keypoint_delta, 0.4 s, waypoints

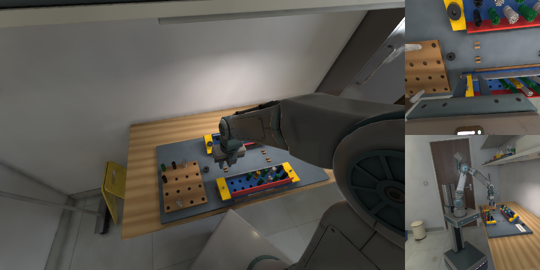R 92 548 299, 1 100 -1, 97 0 23, 25. Base. Head 40 50. Camera 671, 0 77 64, 100 0 0

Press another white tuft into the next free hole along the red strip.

R333514539501499502501499502 B500500500
